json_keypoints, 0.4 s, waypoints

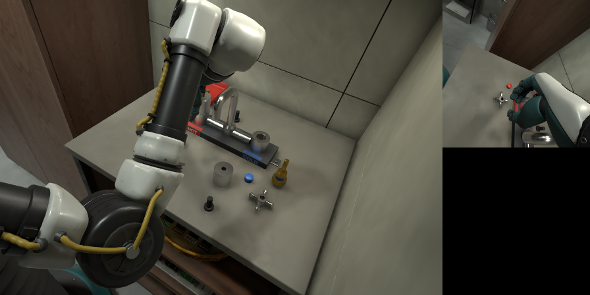R 482 -306 138, 1 0 -100, 42 91 0, 19, tips 15 30 124, 24 64 125, 7 64 125, -10 40 66, -21 39 60. Base. Camera 73 -540 500, 68 23 -70, 43 -90 11
{"arm": {"points": [481.6, -305.7, 257.7, 473.9, -323.3, 137.7, 490.6, -287.7, 137.8], "thumb": [14.8, 29.5, 124.3], "index": [23.5, 63.7, 125.1], "middle": [6.6, 63.8, 125.4], "ring": [-9.8, 40.4, 65.8], "little": [-21.0, 39.4, 59.7]}, "base": [0.0, 0.0, 0.000]}

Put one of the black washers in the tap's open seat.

{"arm": {"points": [383.2, -413.3, 204.7, 380.3, -432.0, 84.6, 385.9, -393.1, 84.8], "index": [23.5, 63.6, 125.1], "middle": [6.6, 64.4, 125.4], "ring": [-9.8, 40.3, 65.4], "little": [-21.7, 39.5, 59.3]}, "base": [0.1, 0.0, 0.000]}
